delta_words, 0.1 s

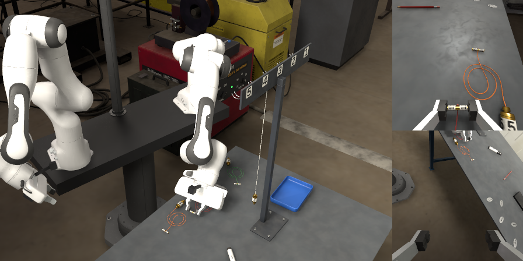R -511 1096 1156, 71 70 -2, 32 -35 -88, 80. L -3 1228 1220, -36 65 -66, -88 0 48, 29. Camera 1259, 0 57 82, 100 -1 0

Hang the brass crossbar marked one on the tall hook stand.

R right 0 L right 8 up 44 away 9 tipaway 0 close 10
